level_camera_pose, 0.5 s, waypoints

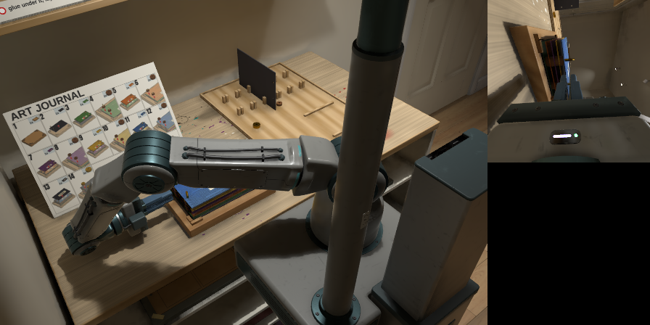R -238 782 772, 82 1 57, 2 -100 0, 7. Base. Camera 863, -4 66 75, 100 5 0
R440696443582501557502400500007 B500500500

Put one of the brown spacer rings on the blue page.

R450677444592490537498402480034
